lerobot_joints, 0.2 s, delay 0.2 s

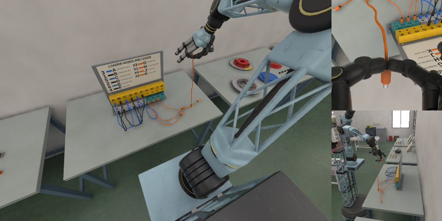R joints -94 -18 -117 101 1 57 -106, 619 -283 509, 32 17 -93, 15 96 23, 0, tips 0 -12 159, 30 94 177, 0 10 162, -30 94 177. Torso joints 620. Base. Camera 9 172 915, 57 -25 -78, -41 -91 0
{"j1.pos": -93.6, "j2.pos": -18.0, "j3.pos": -117.2, "j4.pos": 101.4, "j5.pos": 1.4, "j6.pos": 57.2, "j7.pos": -106.1, "grip.pos": 0, "thumb_x.pos": 0.0, "thumb_y.pos": -12.4, "thumb_z.pos": 159.0, "index_x.pos": 30.3, "index_y.pos": 94.1, "index_z.pos": 176.5, "middle_x.pos": 0.0, "middle_y.pos": 9.5, "middle_z.pos": 161.9, "ring_x.pos": -30.3, "ring_y.pos": 94.3, "ring_z.pos": 176.7, "t1.pos": 619.8, "forward.pos": 0.0, "left.pos": 0.0, "turn_left.pos": 0.0}

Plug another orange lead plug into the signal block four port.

{"j1.pos": -108.1, "j2.pos": -17.8, "j3.pos": -135.7, "j4.pos": 96.6, "j5.pos": 7.7, "j6.pos": 59.2, "j7.pos": -117.0, "grip.pos": 0, "thumb_x.pos": 0.0, "thumb_y.pos": -1.4, "thumb_z.pos": 152.0, "index_x.pos": 30.3, "index_y.pos": 94.5, "index_z.pos": 176.2, "middle_x.pos": 0.0, "middle_y.pos": -9.5, "middle_z.pos": 149.9, "ring_x.pos": -30.3, "ring_y.pos": 93.6, "ring_z.pos": 176.9, "t1.pos": 619.4, "forward.pos": -0.1, "left.pos": 0.0, "turn_left.pos": 0.0}
